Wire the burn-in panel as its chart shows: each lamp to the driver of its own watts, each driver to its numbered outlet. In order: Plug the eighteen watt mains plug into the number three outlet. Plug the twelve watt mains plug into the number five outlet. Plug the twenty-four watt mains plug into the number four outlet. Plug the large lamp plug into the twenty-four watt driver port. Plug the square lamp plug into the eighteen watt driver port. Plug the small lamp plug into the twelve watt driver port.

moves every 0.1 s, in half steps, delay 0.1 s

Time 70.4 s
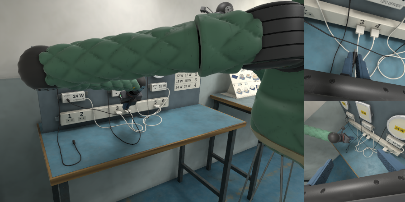C517 R555502548426566489500516599110e681558551 L468591529468578553586500551010e432519388

L553418556e513478580
L562436562e520484593
L569450567
L577464571500498500500
L578480568e537506605
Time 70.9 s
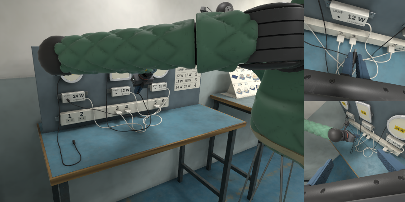C517 R555502548426566489500516599110e681558551 L485576546468578553586500552010e437515410

L580492569e544508608
L584498571e550516606
L582506570e555522603
L576510569e556518597
L572520574e562526595
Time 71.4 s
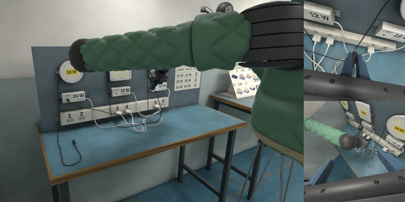C517 R555502548425566489500516599110e681558551 L506577566467579553585500552010e449517436

L561524579e566528590
L539530580e563528578
L518530577e557528566
L495518561e540518545
L479502541
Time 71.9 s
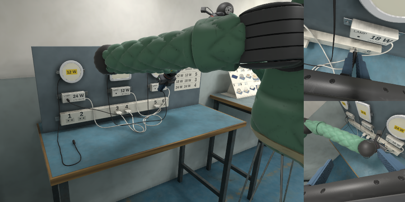C517 R555502549425566489500517599110e681558552 L515585588467579553585501552010e463522454

L481496518
L492494503
hold
hold
hold
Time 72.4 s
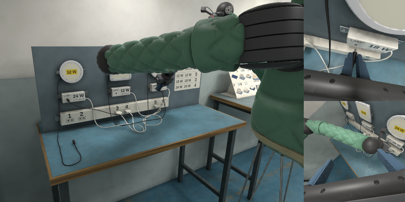C517 R555502548425566489500516599110e681558552 L513584590468578553585500552010e464521455

hold
L498498497
L497498495
hold
hold
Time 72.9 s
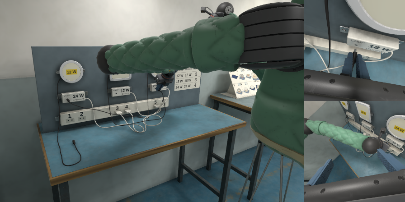C517 R555502548425566489500516599110e681558552 L513585590468578553585500552010e463522455

hold
L495496503
L491494508
L489494512
L489496512
